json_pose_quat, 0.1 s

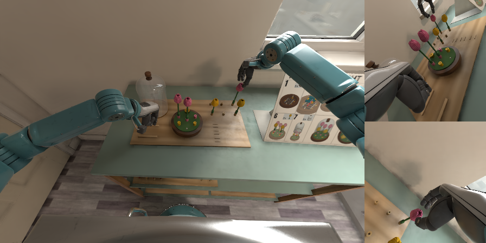R 659 -263 166, 0 0 -100, 100 0 0, 32, tips 15 23 124, 24 70 126, 6 71 125. L 466 127 96, 0 0 -100, -88 47 0, 0, tips 21 -44 80, 18 -47 124, 6 -43 74. Base. Camera 144 2 548, 59 1 -80, 2 -100 0
{"right": {"position": [0.659, -0.263, 0.166], "rotation": [0.000, 0.708, 0.706, 0.002], "gripper": 0.032, "thumb": [0.015, 0.023, 0.124], "index": [0.024, 0.070, 0.126], "middle": [0.006, 0.071, 0.125]}, "left": {"position": [0.466, 0.127, 0.096], "rotation": [0.001, 0.515, -0.857, 0.002], "gripper": 0.000, "thumb": [0.021, -0.044, 0.080], "index": [0.018, -0.047, 0.124], "middle": [0.006, -0.043, 0.074]}, "base": [0.000, 0.000, 0.000]}

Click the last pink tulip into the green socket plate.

{"right": {"position": [0.659, -0.263, 0.149], "rotation": [0.001, 0.709, 0.705, 0.003], "thumb": [0.015, 0.022, 0.124]}, "left": {"thumb": [0.021, -0.045, 0.080], "index": [0.018, -0.047, 0.125], "middle": [0.007, -0.043, 0.075]}}
